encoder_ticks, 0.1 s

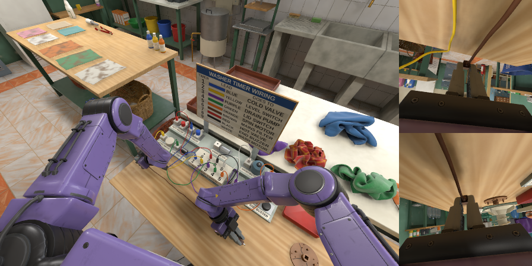R joints 80 -10 44 82 71 107 -14, 283 -78 53, -26 -68 -68, 94 -35 0, 12. L joints 96 19 8 86 53 66 -34, 474 468 51, 13 76 -63, -98 18 0, 12. Torso joints 827. Base. Camera 125 25 800, 62 21 -76, 32 -95 0
2959,1929,2549,2980,2858,3266,1892,12,3141,2264,2141,3029,2646,2800,1660,12,827,0,0,2048

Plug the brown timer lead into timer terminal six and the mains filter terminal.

3060,1984,2645,3146,2864,3273,1998,0,3313,2335,2103,3208,2628,2771,1671,0,828,0,0,2048
